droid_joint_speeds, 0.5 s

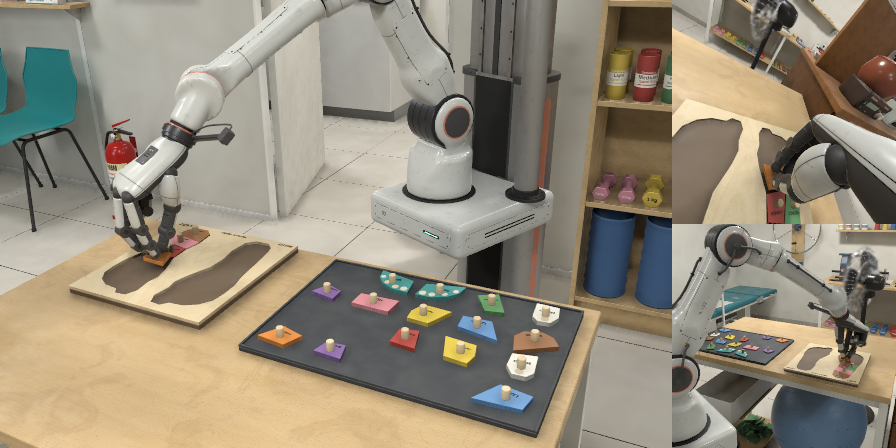R joints 7 23 98 5 26 -23, 741 -45 54, 1 0 -100, 100 0 1, 1, tips 21 54 177, 34 75 178, 9 77 179, -14 58 88, -30 57 80. Torso joints 348. Camera 1140 1083 588, -53 -74 -40, -80 60 -4

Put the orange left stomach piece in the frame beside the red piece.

[-0.01, 0.03, -0.03, -0.08, 0.03, 0.02, 1.00, 0.000, 0.000, 0.000, 0.000, 0.000, 0.000, 0.000, 0.000, 0.000, 0.000, 0.000, 0.000, 0.000, 0.000, 0.000, 0.000]
